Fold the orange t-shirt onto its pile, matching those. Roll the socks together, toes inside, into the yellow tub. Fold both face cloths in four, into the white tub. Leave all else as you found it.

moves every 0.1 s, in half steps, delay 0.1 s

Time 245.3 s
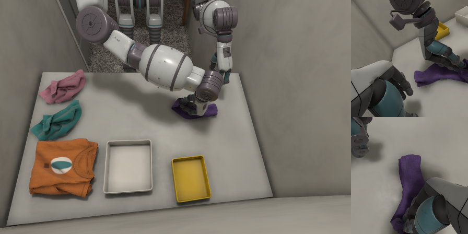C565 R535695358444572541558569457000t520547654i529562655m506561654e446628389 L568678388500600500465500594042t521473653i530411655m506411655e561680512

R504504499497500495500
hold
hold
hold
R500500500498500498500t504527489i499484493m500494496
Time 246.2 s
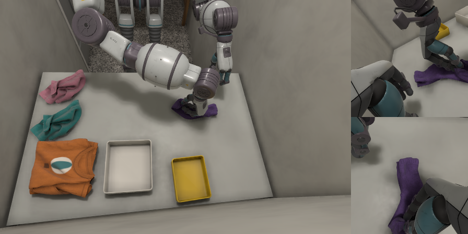C565 R536695357449577538562564454000t520547653i529566655m506569654e441630389 L568678388500600500465500594042t521473653i530411655m506411655e561680512

R496494501490500486500t500491500i500511499m500508500
R497494504490500484500i500503500
R498494502490500484500
R495496503490500486500i500499500
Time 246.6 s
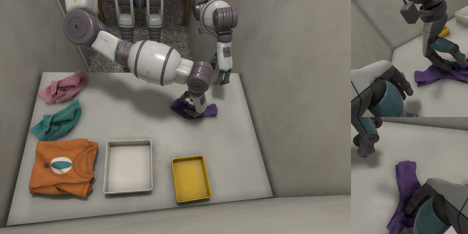C565 R536694357458585531569552449033t521531653i530585655m506584654e433633390 L568678388500600500465500594042t521473653i530411655m506411655e561680512

R496496501492500489500
R498498502493500491500
R500498502495500493500
hold
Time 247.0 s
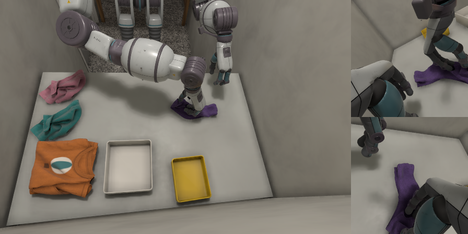C565 R535694357464590526572544447033t521531653i530584654m506584654e426635391 L568678389500600500465500594042t521473653i530411655m506411655e561680512

hold
hold
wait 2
R491496503497500495500t500497500i500504500m500504500
R485490506493500491500t500493500i500508500m500507500
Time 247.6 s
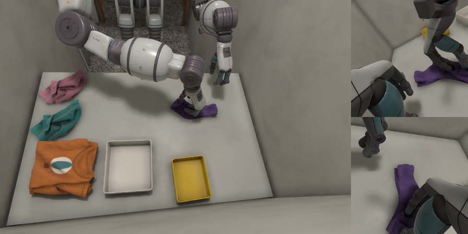C565 R535694357466591525573542446033t521531653i530584654m506584654e425636391 L568678388500600500465500594042t521473653i530411655m506411655e561680512

R478488509492500489500t500492500i500509500m500508500
R480486511492500489500
R476488512490500486500i500502500
R476490514489500482500
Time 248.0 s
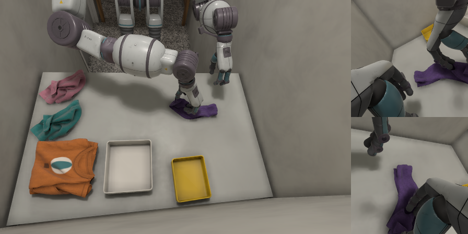C565 R532691359472594520576534444049t521524653i530593654m506593654e417638392 L568678388500600500465500594042t521473653i530411655m506411655e561680512

R476494512487500480500
R480498513485500478500
R482506511483500477500
R484514510481500477500e436526535
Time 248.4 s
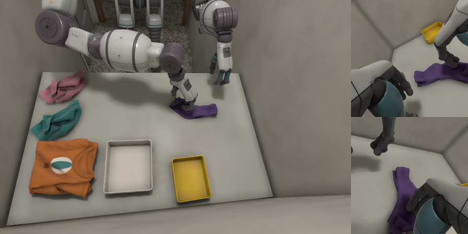C565 R528690361486598511579518441050t521523653i530594654m506593654e404642397 L568678388500600500465500594042t521473653i530411655m506411655e561680512

R489520508482500475500e441528540
R491526507483500477500e449530543
R493526505489500482500
R495526503494500489500
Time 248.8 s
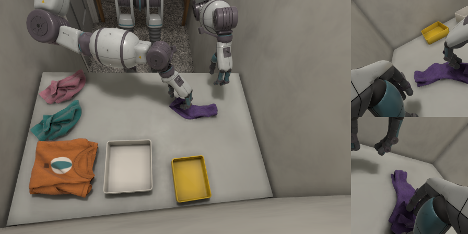C565 R526693362502600498580497440050t521523653i530594654m506593654e392648404 L568678388500600500465500594042t521473653i530411655m506411655e561680512

R500522502497500493500
R500522500
R500518498498500500500
R500516500
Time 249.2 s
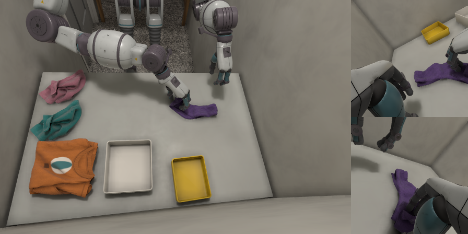C565 R526698363508600495580491441050t521523653i530594654m506593654e389651409 L568678388500600500465500594042t521473653i530411655m506411655e561680512

hold
R500504500
hold
hold
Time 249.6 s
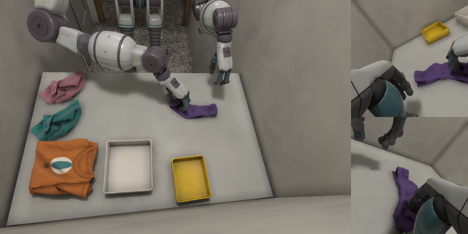C565 R526700362508600494580490441050t521523653i530594654m506593654e389652409 L568678388500600500465500594042t521473653i530411655m506411655e561680512

R502500500t500502500i500499500m500498500
R502500498t500505500i500495500m500495500
R505500497t500505500m500495500
R505500497500500498500t500499500i500499500m499500500
R505500497t500504500i500498500m500499500
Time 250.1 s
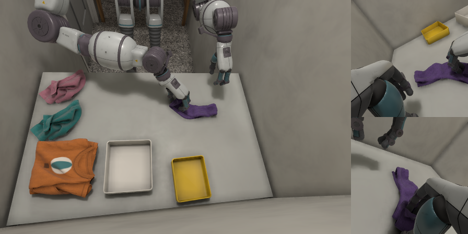C565 R526700362508600494580490441044t521526653i530591654m506590654e390652409 L568678389500600500465500594042t521473653i530411655m506411655e561680512

Rt500500501i500499500
R502500498498500500500t500502500
Rt500507498i500495499m500496499
Rt500501500i500499500m500499500
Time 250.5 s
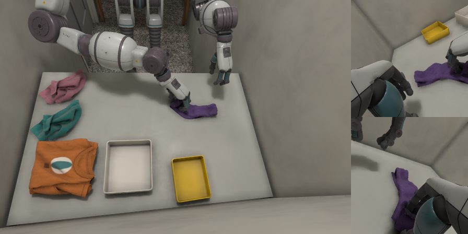C565 R527700362508599494580490441040t521528654i530588654m506589654e390652409 L568678388500600500465500594042t521473653i530411655m506411655e561680512

hold
Rt500497501
hold
Rt500501500i500499500m500499500
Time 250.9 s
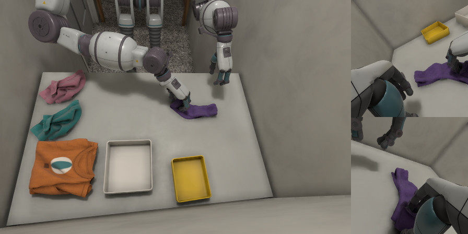C565 R527700361509599493580489441037t521529653i530587654m506587654e390652409 L568678388500600500465500594042t521473653i530411655m506411655e561680512

R502500498503500505500t500502500i499500500m500499500
R503498496507500509500t501506499i500497500m500498500
R507494495512500516500t501510498i500495499m500497499
R507492495515500521500t501510498i500494499m500497499
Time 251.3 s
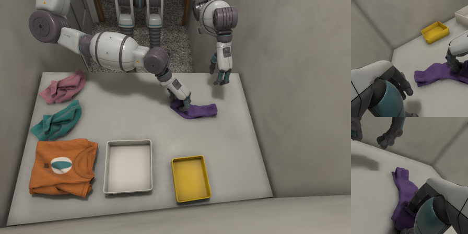C565 R527700361506600496580493441034t522531653i529586654m506586654e392651408 L568678389500600500465500594042t521473653i530411655m506411655e561680512

R509492493519500523500t499497500i500501500m500501500
R507494493519500523500t499497501i500501501m500500501
R507494495515500521500
R504494499510500516500
